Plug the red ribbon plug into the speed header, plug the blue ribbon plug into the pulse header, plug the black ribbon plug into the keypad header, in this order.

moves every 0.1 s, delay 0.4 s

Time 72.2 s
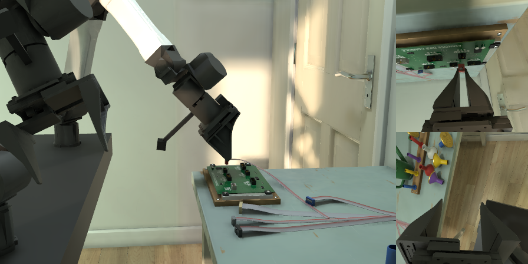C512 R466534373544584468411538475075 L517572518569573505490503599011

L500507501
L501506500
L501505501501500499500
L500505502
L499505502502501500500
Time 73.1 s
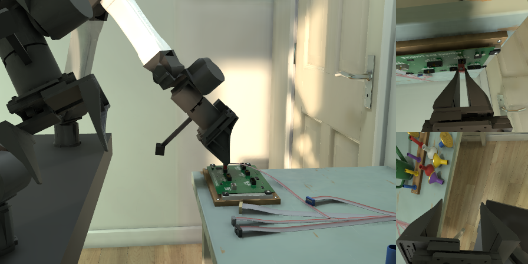C512 R466534373544584468411538475075 L516575518569572506490502599011

L495502506
L496504506
L496507505
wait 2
L494505506
L493503508503501504500
L493505508
L493508507503501504500
L493509507
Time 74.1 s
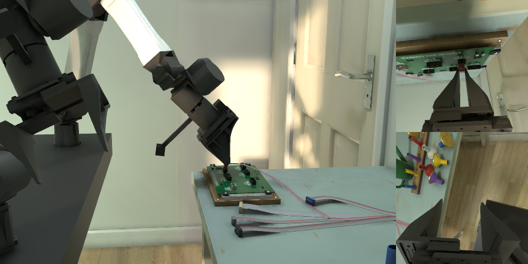C512 R466534373544584468411538475075 L516575519569572506490502599011

hold
hold
L491505503502500504500
L490503500500500504500
L490505499
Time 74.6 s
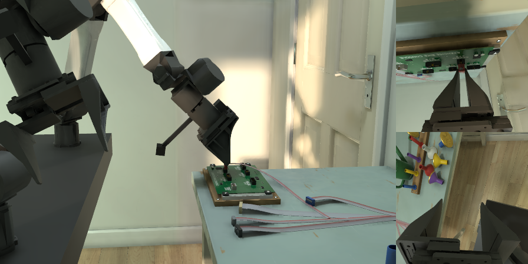C512 R466534373544584468411538475075 L517575519569572506490502599011

L490508500
L491509501
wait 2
L490509503501499506500
L487511503502499508500
L484514504503500510500
L480518505503500512500
L473524506503501514500
L466530508504501517500
L458536510505501521500
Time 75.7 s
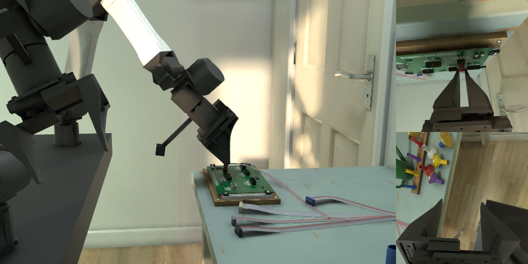C512 R466534373544584468411538475075 L516575518569572505490502599011

L452541512506502524500
L450542512505502525500
L454536511504502522500
L471524506502501514500
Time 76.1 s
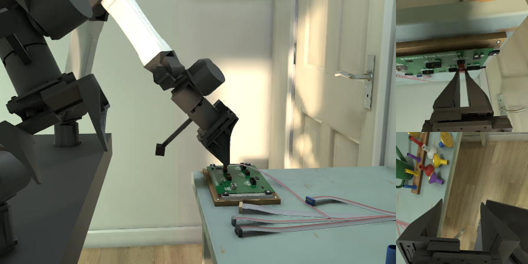C512 R466534373544584468411538475075 L516576519568573506490501599011

L487514502500500507500
L490512501499500506500
L489513502499500506500
hold
hold
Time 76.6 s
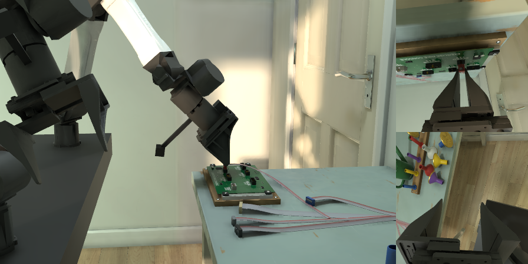C512 R466534373544584468411538475075 L514578519567574508489499599011

L489509502500501507500
L491503501500501506500
L488507502501501507500
L483514503501502509500
L475521505502502513500
L467528508504502517500
L460534510505503521500
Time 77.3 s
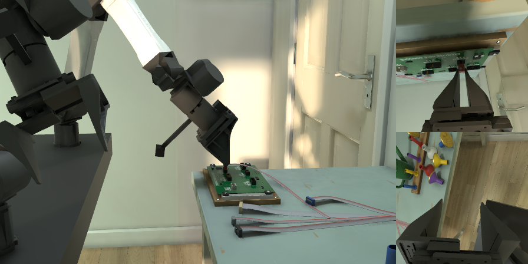C512 R466534373544584468411538475075 L516576519569572507489501599011

L452539513506503524500
L445542515506503527500
L439543516507503530500
L438543516507503531500
L443537514506503528500
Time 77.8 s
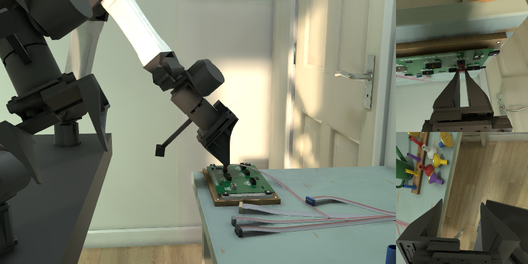C512 R466534373544584468411538475075 L516577519568573507490500599011

L463523508504502518500
L482511502501501509500
L487509500501501507500
L486513502
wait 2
L494503499500500503500
L505492496498500497500
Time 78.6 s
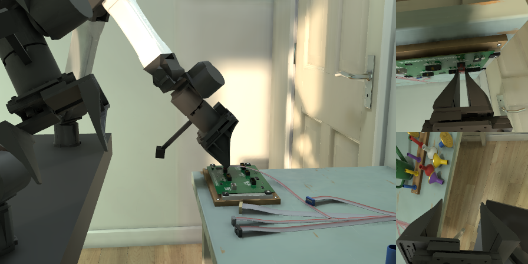C512 R466534373544584468411538475075 L516578519568573507490500599011

L508490496498500496500
L508491496
L507492496
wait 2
L504496497498500498512
L503499498499500499500
L501500499499500500500
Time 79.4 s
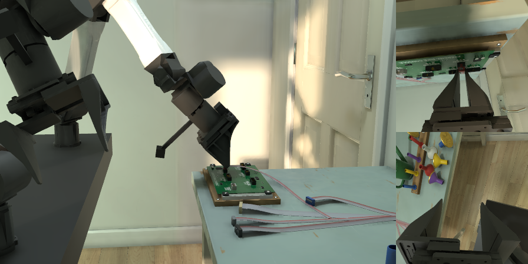C512 R466534373544584468411538475075 L516576518569572507490500599011

hold
hold
hold
hold
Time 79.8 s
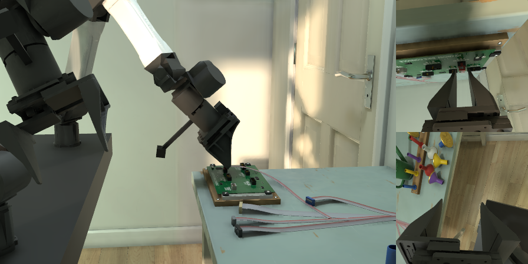C512 R466534373544584468411538475075 L517576518569572507489500599023

R508498504502506497462 L493492499499502504500
R518497510506511494500 L485484500500505508500
R531500524512516491500 L479472504500507510500
R541504536518519489500 L473466513500509511500
R546510551524522489500 L465469528500509512500
R548515560529524490500 L458475541500509512500
R550518565531525492500 L453481549500508512500
R552519567532525492500 L451484551499508512500
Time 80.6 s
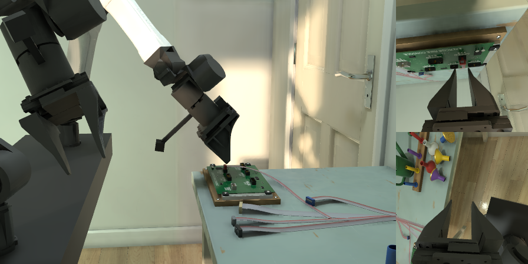C512 R470535377544585471410538478037 L516571518568573505491502600023

R554520568532524493500 L455484550499507510500
R555519568531524493500 L461483547498505508500
R556518568531523493500 L472485538499503505500
R556516567530523493500 L482488528499500502500
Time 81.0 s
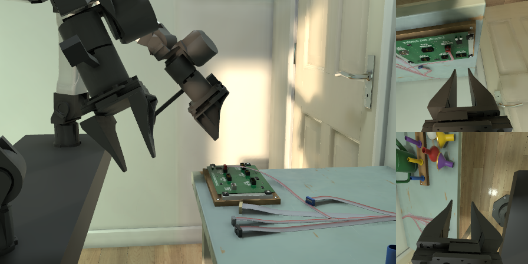C512 R483539393543588482410543499037 L508560529564577501495503600023

R556516567530522493500 L489493516500500501500
R557515568529522493500
R557515567529521494500
R558515566529521494500 L497502500500501501500
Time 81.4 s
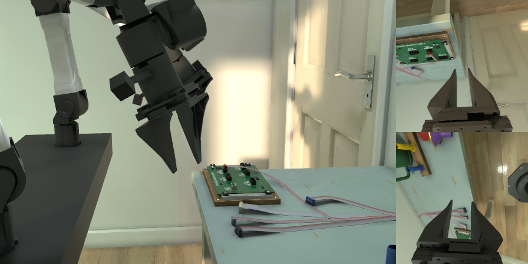C512 R499546413543590498414542531037 L498553546560580500495504600023

R557515564529521494500
R555515564528521494500
R553515565528521494500
R553513567528521494500 L498500499
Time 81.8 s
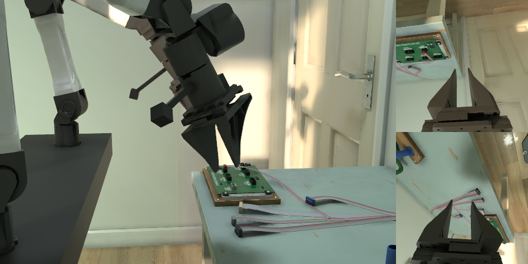C512 R513551429546588509422535552037 L496551549561579500494504600023

R553513566528521495500
R554514564527521495500
R552517558523520496500
R547520551518517498500
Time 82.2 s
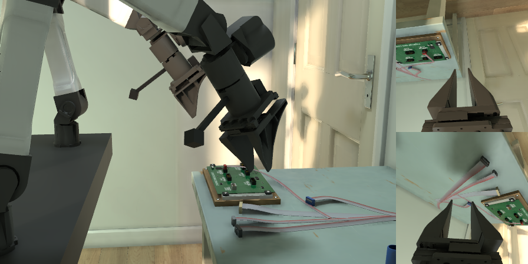C512 R529558449552582521436521574037 L496552549560580500494504600023

R539522542511512499500
R531522533505506500500
R523521523502503499500
R517519515501501498500
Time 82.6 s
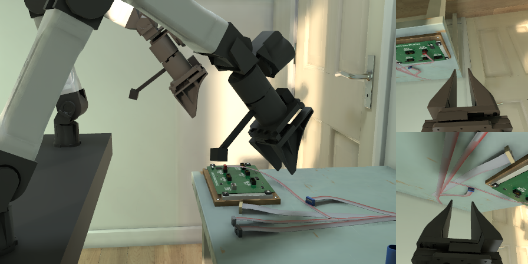C512 R542562465558576528449507586037 L496552549560580500494504600023

R510516508
R507512504500500499500
hold
hold
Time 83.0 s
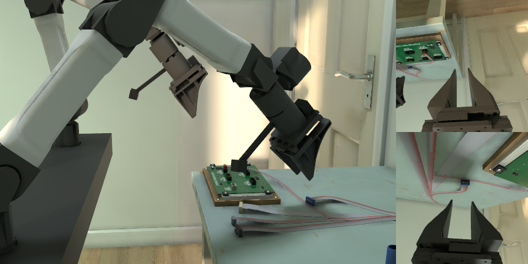C512 R553569477561573531456499590037 L496552549560580500494504600023

hold
hold
R506505505500498498500
R510510509500497498500
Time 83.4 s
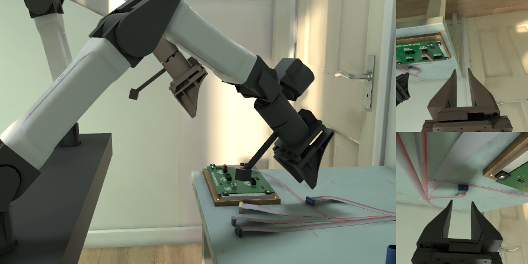C512 R554574479561573530456500590037 L496552549560580500494504600023

R511513510500496497500
R509512508
R505510505500497499500
R503507503
hold
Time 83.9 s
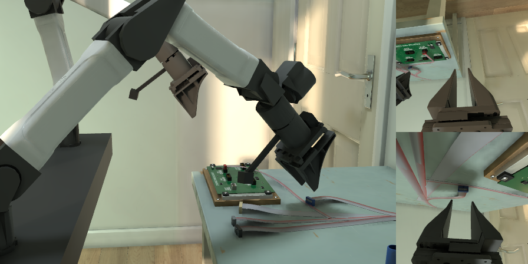C512 R556575480561573531455500589037 L496552549560580500494504600023

R501503502
hold
R501502502500499500500
hold
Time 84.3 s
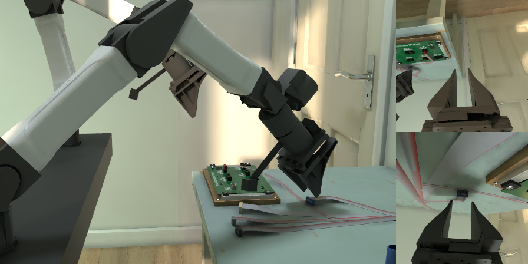C512 R557578481561573531453501588037 L496552549560580500494504600023

hold
R502504501501500500500
R503507500502501500500
R502510500502501501500
R501510501
R500509501501501501500
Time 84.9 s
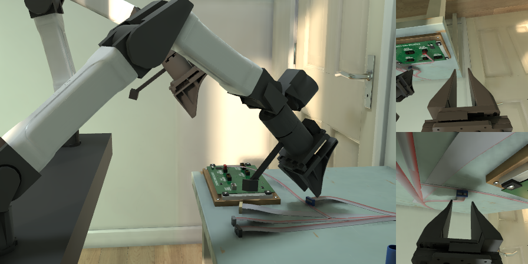C512 R557578481561572532453501588037 L496552549560580500494504600023

R499506501
hold
hold
R501502501501500500463
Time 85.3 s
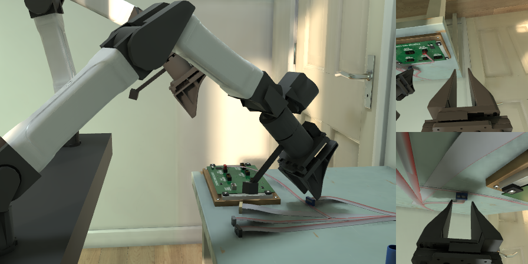C512 R557580481561573532454500589037 L496552549560580500494504600023

R501502501
hold
hold
hold
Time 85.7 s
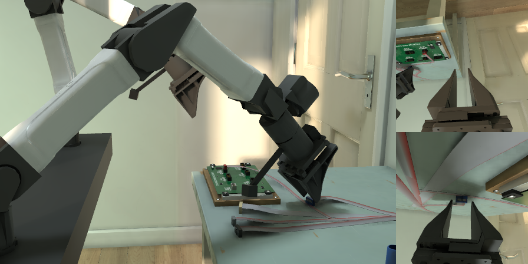C512 R557581481560573531454500589037 L496552549560580500494504600023

hold
R498499500500500501500
R496495498499501502500
R494490496498502504500
R492484493498505504500
R494472491498510503500
R493464492498516500500
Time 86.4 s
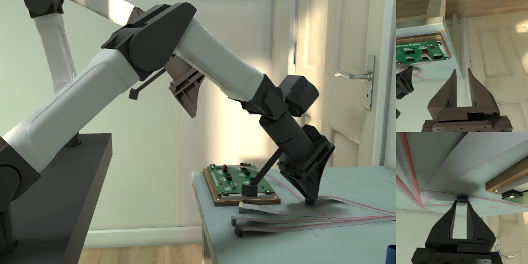C512 R557581481560573531454500589021 L496552549560580500494504600023

R484461502498520498500
R470465514499522497500
R455476523499524497500
R447488526500525498500
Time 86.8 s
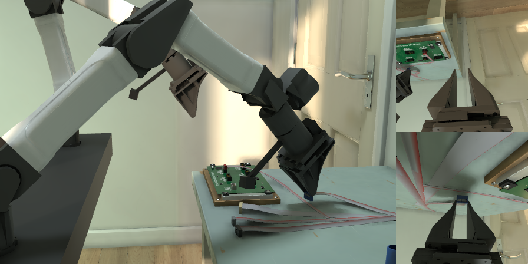C512 R556575480561575528459500591021 L496552549560580500494504600023

R448496524500525498500
R455500521501523497500
R464503520501517497500
R474507517501510498500
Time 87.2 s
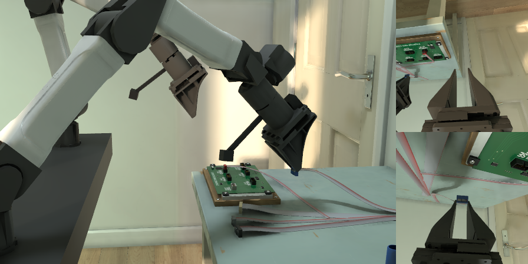C512 R547566486566573519472501596021 L496552549560580500494504600023

R485509514502505498500
R493511510502502498500
R498512505501501499500
R502510503
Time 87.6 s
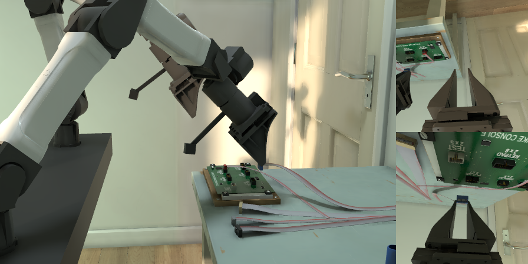C512 R532567495569572509487501599021 L496552549560580500494504600023

hold
R503505501500501499500
R502503500
R502502500
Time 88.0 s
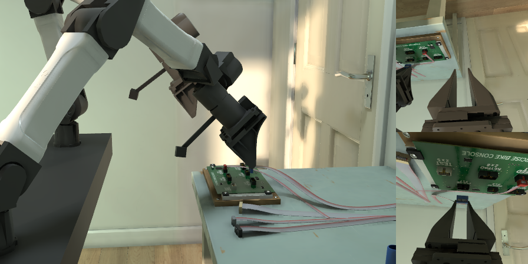C512 R529570498570571508489500599021 L496552549560580500494504600023

hold
hold
R505499503502498497500
R507500505503497496500
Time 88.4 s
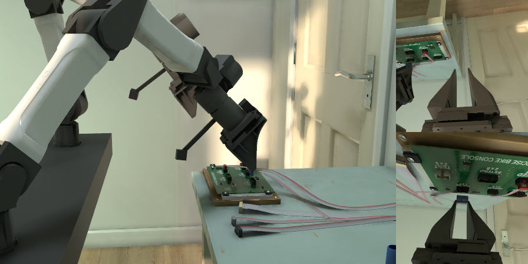C512 R529571498570571508489500599021 L496552549560580500494504600023

R506505504
R504507503502497498500
R502508502501498499500
R501507501500498500500
R499507500499499501500
R498508498499499502500
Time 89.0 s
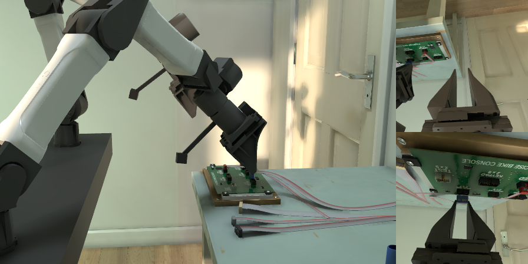C512 R529573498571570509487500599021 L496552549560580500494504600023

R498508498
hold
R498508498499499502500
hold
hold
R500505498
R502503497499500501500
R502504498
R502505499499500500500
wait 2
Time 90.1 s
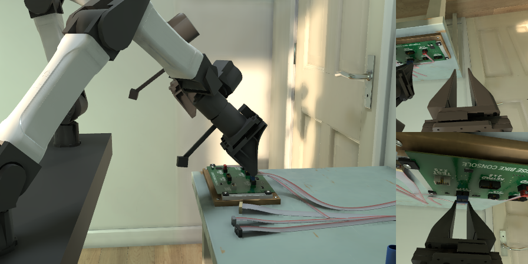C512 R530574498571570510486500599021 L496552549560580500494504600023

R497504498499500502500
R493504497499500503500
R490510495498500505500
R485518492496499508500
R478528488494499511500
R471536484491498515500
R464544479489497519500
R458551473487497522500
R453557468485496525500
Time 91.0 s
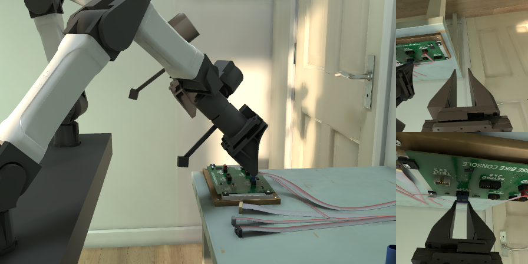C512 R529574498570570510486499599021 L496552549560580500494504600023

R448561464483495528500
R449557465483495528500
R451550468485495527500
R467533479490497518500
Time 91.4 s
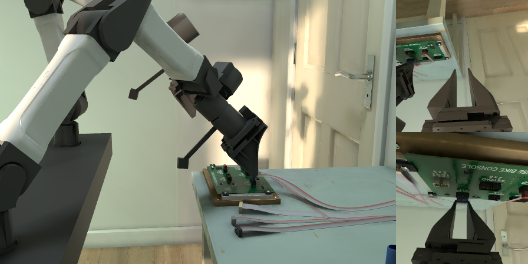C512 R529576498570571510486500599021 L496552549560580500494504600023

R481517489495498510500
R484514492497499508500
R484516491
R482523489
hold
R483522490495498510500
R495505497499499504500
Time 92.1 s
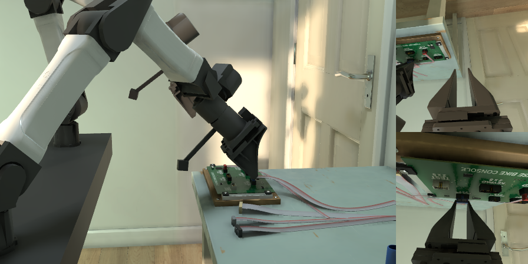C512 R529577498571570509487500599021 L496552549560580500494504600023

R507488505504501498500
R510485507505501497500
R509486507
R508488507504501496500
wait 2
R505496503502501498512
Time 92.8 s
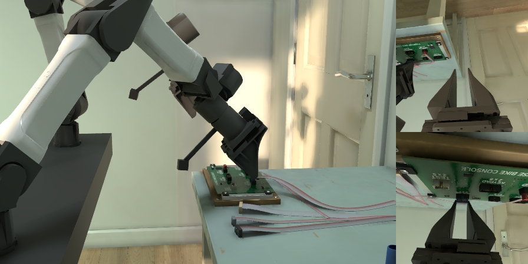C512 R530575498571570510487498599021 L496552549560580500494504600023

R501502501500500500500
R500503501
hold
hold
hold
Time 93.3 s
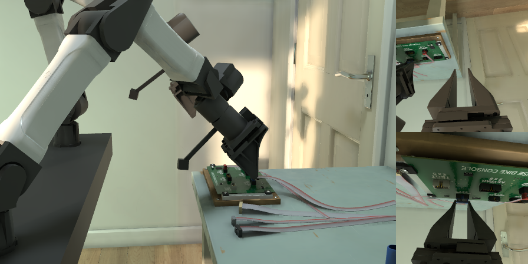C512 R530575499571570511487498599033 L496552549560580500494504600023

hold
R499492497498498501507
R498482494497495502500
R498473487499492501500
R497469477501491499500
R493478461501490499500
R489488449501490499500
R488494443501490500500
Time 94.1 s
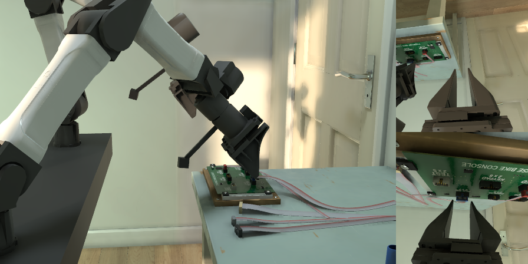C512 R530573498570570511486498599033 L496552549560580500494504600023

R487496441502490500500
R486495440502490500500
R486494439501490499500
R488494440
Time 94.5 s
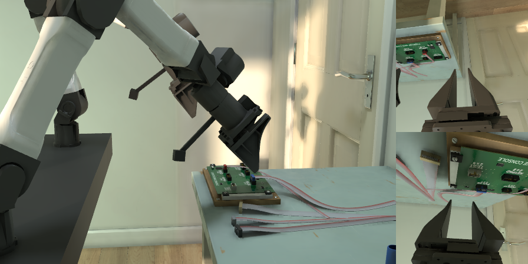C512 R527567484569571515480499598040 L496552549560580500494504600023

R492496444
R496503454501494497500
R498510465501497497500
R499519479501498498500
